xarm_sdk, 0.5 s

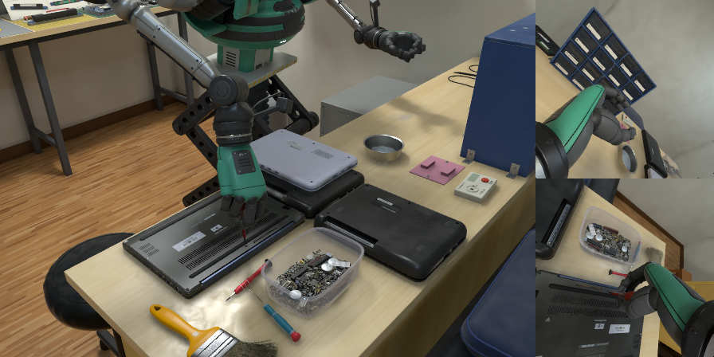R 340 -534 91, -30 5 -95, 81 -51 -28, 9, tips 16 33 124, 23 59 125, 6 56 125, -10 44 56, -22 42 50. L 363 211 207, 37 -93 -2, -93 -36 -3, 42, tips 15 -18 124, 23 -75 126, 6 -75 125, -10 -40 66, -21 -39 60. Base. Camera 765 -1092 584, -47 72 -51, 84 54 -2
right.set_servo_cartesian([339.5, -533.9, 90.8, -163.3, 6.6, 60.0])
right.set_gripper_position(82)
right.move_thumb(15.7, 33.0, 124.1)
right.move_index(23.1, 58.6, 125.0)
right.move_middle(5.6, 56.1, 124.6)
right.move_ring(-10.1, 44.0, 56.1)
right.move_little(-21.6, 42.3, 50.5)
left.set_servo_cartesian([363.2, 211.1, 206.7, -123.3, -87.8, -125.3])
left.set_gripper_position(370)
left.move_thumb(14.5, -18.1, 124.5)
left.move_index(23.2, -74.8, 125.6)
left.move_middle(5.9, -74.9, 125.4)
left.move_ring(-10.2, -40.4, 66.1)
left.move_little(-21.4, -38.8, 59.6)
base.move(0.0, 0.0, 0.0)

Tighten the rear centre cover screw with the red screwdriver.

right.set_servo_cartesian([339.9, -533.0, 82.2, -163.3, 6.5, 59.8])
right.set_gripper_position(5)
right.move_thumb(14.9, 48.0, 119.1)
right.move_index(21.3, 48.6, 121.1)
right.move_middle(5.6, 50.1, 121.7)
right.move_ring(-9.9, 43.6, 55.7)
right.move_little(-21.2, 42.4, 50.5)
left.set_servo_cartesian([363.2, 211.3, 206.7, -123.2, -87.8, -125.4])
left.set_gripper_position(372)
left.move_thumb(14.6, -18.2, 124.5)
left.move_index(23.2, -74.9, 125.5)
left.move_middle(5.9, -75.0, 125.4)
left.move_ring(-10.2, -40.5, 65.6)
left.move_little(-21.1, -38.8, 59.6)
base.move(0.1, 0.0, 0.0)
